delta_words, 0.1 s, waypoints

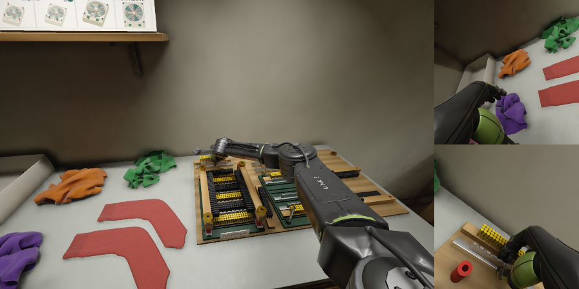R -13 543 685, -3 98 17, -13 -18 98, 14, tips 15 32 124, 23 62 126, 7 61 125, -10 40 66, -21 39 60. L -474 326 157, 0 100 0, 50 0 -87, 96, tips 15 12 123, 21 -106 124, 4 -106 125, -13 -107 122, -28 -104 102. Base. Camera 590, 0 54 84, 100 0 0

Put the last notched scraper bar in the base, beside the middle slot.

R right 1 down 2 tipaway 0 open 1t500500500i500501500m500501500r500500500l500501499 L right 1 away 1 B500500500
